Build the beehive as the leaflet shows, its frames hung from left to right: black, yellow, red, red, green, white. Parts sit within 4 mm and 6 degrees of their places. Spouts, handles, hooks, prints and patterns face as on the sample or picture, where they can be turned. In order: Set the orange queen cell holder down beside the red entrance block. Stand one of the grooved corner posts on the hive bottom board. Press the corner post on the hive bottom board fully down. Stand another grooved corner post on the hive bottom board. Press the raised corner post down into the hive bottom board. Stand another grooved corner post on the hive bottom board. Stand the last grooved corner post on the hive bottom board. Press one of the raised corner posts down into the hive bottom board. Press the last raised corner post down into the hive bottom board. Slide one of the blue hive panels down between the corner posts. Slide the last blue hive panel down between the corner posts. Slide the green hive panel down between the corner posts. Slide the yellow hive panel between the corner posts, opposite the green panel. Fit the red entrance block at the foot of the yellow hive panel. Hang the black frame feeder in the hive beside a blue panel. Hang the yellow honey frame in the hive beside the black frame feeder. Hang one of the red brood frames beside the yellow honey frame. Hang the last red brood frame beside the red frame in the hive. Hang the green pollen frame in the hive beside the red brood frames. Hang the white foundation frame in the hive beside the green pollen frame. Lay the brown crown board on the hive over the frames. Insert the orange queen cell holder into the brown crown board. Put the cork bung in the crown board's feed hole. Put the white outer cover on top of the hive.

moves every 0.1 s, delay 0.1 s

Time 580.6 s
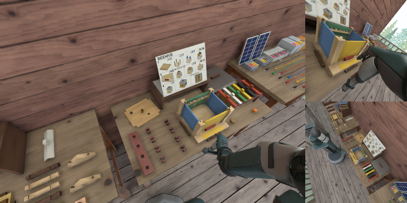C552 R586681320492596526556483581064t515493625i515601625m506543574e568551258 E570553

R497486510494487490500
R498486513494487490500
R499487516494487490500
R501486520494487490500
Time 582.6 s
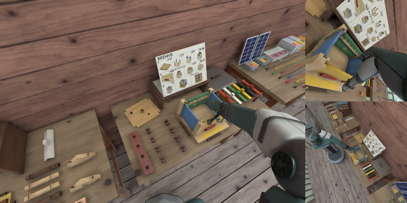C552 R592661357535593506484500599064t515493625i515601625m506543574e563553261 E570553

B507500501
B514500502
B521500503
B529500505
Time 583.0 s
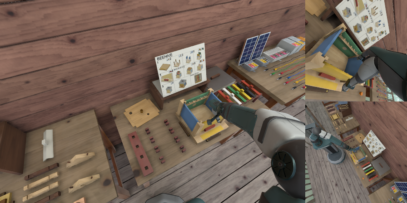C552 R592660357535593506484499599064t515493625i515601625m506543574e564553261 E570553

B536500506
B543500507
B549500508
B555501509
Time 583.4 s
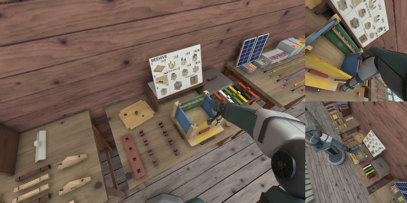C552 R592661356535593506484499599064t515493625i515601625m506543574e564553261 E570553

B560501509
B564501509
B567500508
B570501510
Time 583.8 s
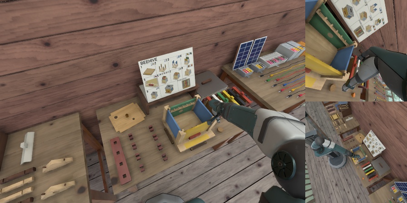C552 R592661356535593506484499599064t515493625i515601625m506543574e564553261 E570553

B573501511
R500500500 B575501512
B576501510
B575501511
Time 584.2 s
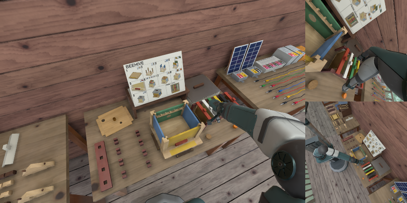C552 R592661356535593506484500599064t515493625i515601625m506543574e564553261 E570553

B573501510
B572501510
B570501510
B567500509
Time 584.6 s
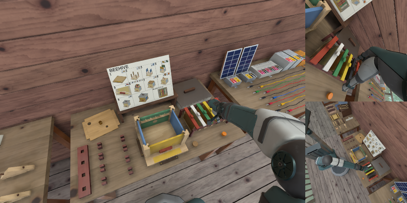C552 R592661356535593506484499599064t515493625i515601625m506543574e563553261 E570553

B562500508
B558500509
B553501510
B547500508
